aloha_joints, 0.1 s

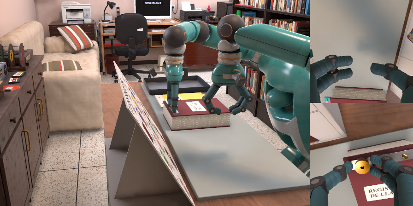R joints 135 34 -86 64 110 -93 163, 579 7 95, 0 0 -100, -25 -97 1, 30, tips 0 -24 146, 12 23 146, -12 23 147. L joints 129 78 -75 97 -70 103 45, 509 248 147, -1 0 -100, 100 -9 -1, 27, tips 0 23 129, 12 -21 130, -12 -21 130. Torso joints 359. Base. Camera 932 1011 488, -26 -90 -34, -96 27 0
[2.248, 1.356, -1.305, 1.692, -1.222, 1.798, 0.793, 0.22, 0.000, 0.023, 0.129, 0.012, -0.021, 0.130, -0.012, -0.021, 0.130, 2.362, 0.599, -1.505, 1.112, 1.915, -1.620, 2.841, 0.24, 0.000, -0.024, 0.146, 0.012, 0.023, 0.146, -0.012, 0.023, 0.147, 0.359, 0.000, 0.000, 0.000]

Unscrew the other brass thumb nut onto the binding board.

[2.248, 1.356, -1.305, 1.692, -1.222, 1.798, 0.793, 0.22, 0.000, 0.023, 0.129, 0.012, -0.022, 0.131, -0.012, -0.022, 0.131, 2.362, 0.599, -1.505, 1.112, 1.915, -1.620, 2.839, 0.15, 0.000, -0.018, 0.146, 0.012, 0.018, 0.146, -0.012, 0.018, 0.147, 0.359, 0.000, 0.000, 0.000]
